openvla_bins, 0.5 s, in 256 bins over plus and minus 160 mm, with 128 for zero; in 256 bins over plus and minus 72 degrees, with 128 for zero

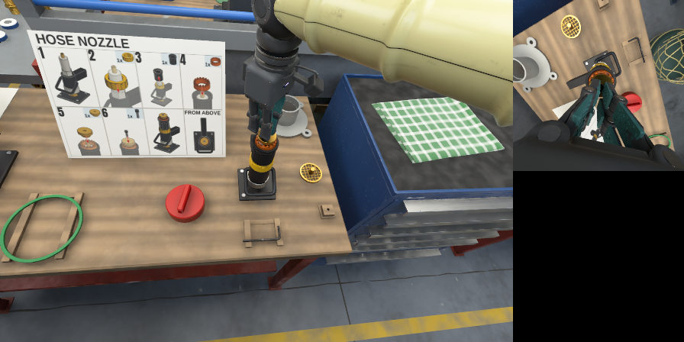R 13 -93 504, -11 53 84, -59 65 -48, 8. Camera 599, 11 -54 -84

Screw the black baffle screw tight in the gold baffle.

138 126 131 118 181 212 0
